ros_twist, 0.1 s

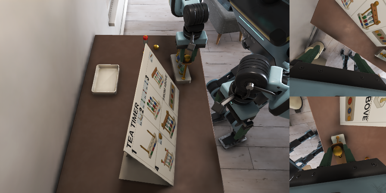R 459 0 150, 0 -1 -100, 96 -28 0, 36. L 494 337 207, 0 0 -100, 0 -100 0, 110. Base. Camera 847 590 809, -19 -56 -80, -94 33 -1

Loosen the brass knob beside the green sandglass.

right_twist: {linear: {x: 0.000, y: 0.000, z: 0.000}, angular: {x: 0.01, y: 0.01, z: -2.00}}
right_gripper: {position: 0.036}
left_twist: {linear: {x: 0.000, y: 0.000, z: 0.000}, angular: {x: 0.00, y: 0.00, z: 0.00}}
left_gripper: {position: 0.110}
cmd_vel: {linear: {x: 0.000, y: 0.000}, angular: {z: 0.00}}
